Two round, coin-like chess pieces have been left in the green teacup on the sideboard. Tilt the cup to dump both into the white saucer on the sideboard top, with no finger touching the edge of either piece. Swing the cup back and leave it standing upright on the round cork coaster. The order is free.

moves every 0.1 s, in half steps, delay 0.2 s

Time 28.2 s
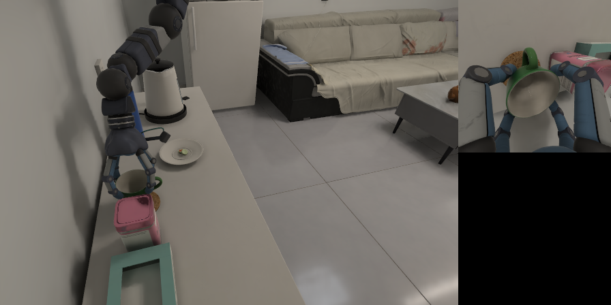C538 R441611355511591459454469417079t500450646i547499646m500544646r452499646e455531439

R503520499
R502522501
R500518500
R498512499502500501500
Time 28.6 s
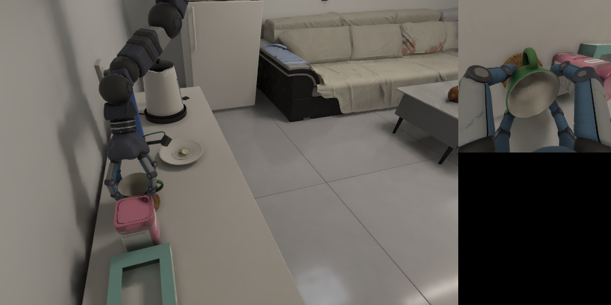C538 R442615356511591460454469417079t500450646i547499646m500544646r452499646e455530437

hold
hold
Rt499517497m501486497r525493493
hold
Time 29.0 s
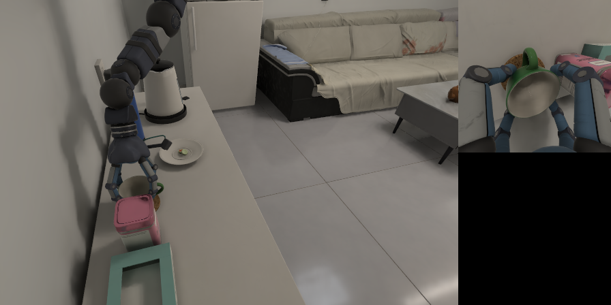C538 R441617355510591460454469417080t500450646i547498646m500545646r452499646e454530436

Rt499513498i486499498m501489498r519497496
R502502501t500504500i495500500m500496500r506498499
Rt500499500i501500500m500501500r499500500
hold
Rt500499500i501500500r499500500
Rt500499500m500501500
Rt500497500i503500500m500503500r497499500
Rt500494500i508500500m500509500r492500500
Rt500495500i507501500m500510500
Rt500498500m500507500r495501500
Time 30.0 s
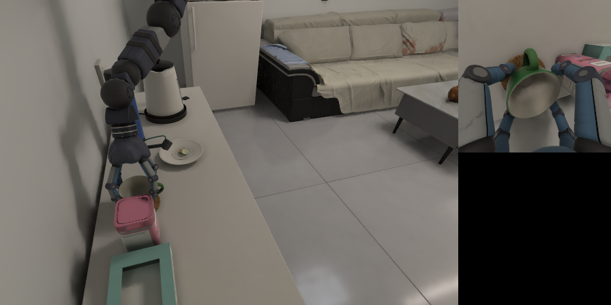C538 R441617356510591460454469417088t500445646i551498646m500549646r448499646e455530436

Rr499501500
Ri501501500
R499498502t500499500i502501500m500502500r499500500
R498486503499500502500t500496500i506501500m500505500r495500500
R496472509t500495500i506500500m500506500
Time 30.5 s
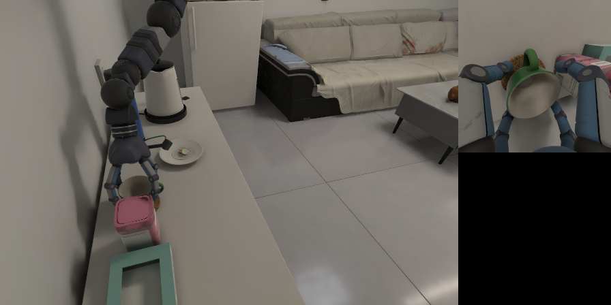C538 R441617356510591460454469417097t500443646i556500646m500556646r443500646e455530436

R496450517498500503500
R494434523496500507500
R495428528495500511500
R494426530494500516500
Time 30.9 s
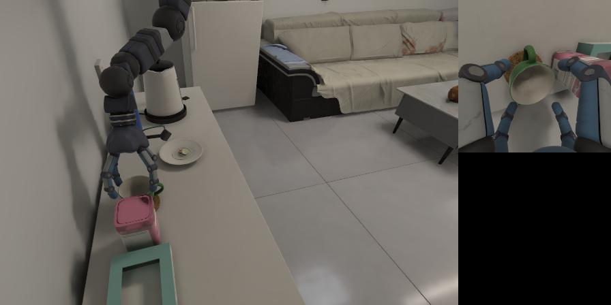C538 R440607359507591458455466418107t500438646i561500647m500562646r439500646e457535444

R494428527493500517500
R496434524492500516500r499500500
R496450517494498513500t500496500i504500500m500504500r496500500
R498470511496498509500r495500500
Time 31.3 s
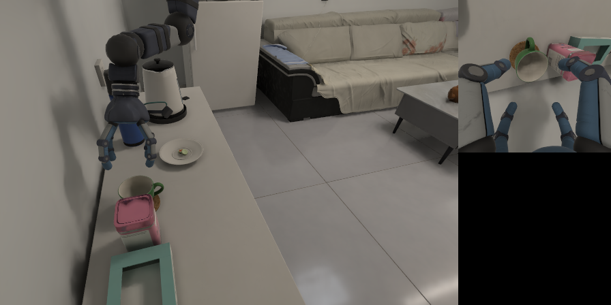C538 R439591365496589454459456420108t500438646i562500646m500562646r439500646e462539454

R498486503i504500500
hold
hold
R500500500
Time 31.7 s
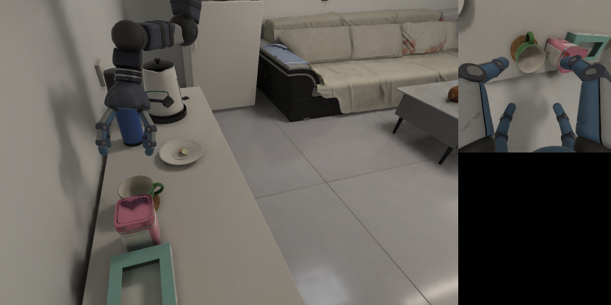C538 R439587366493588452462453420115t500435646i565500647m500565646r434500646e463540456

hold
hold
hold
hold
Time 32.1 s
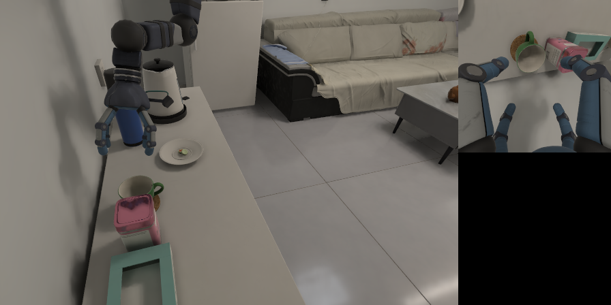C538 R439587366493588452462453420115t500435646i566500647m500565646r434500646e463540456

hold
hold
hold
hold
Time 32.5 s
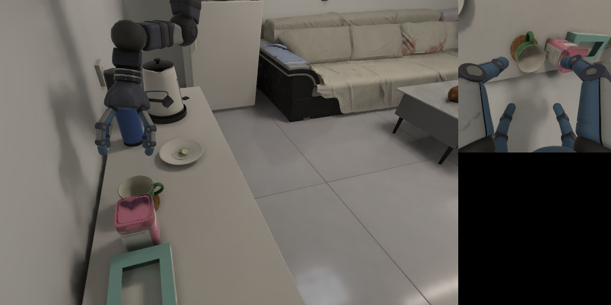C538 R439587366493588452462453420115t500435646i566500647m500565646r434500646e463540456

done
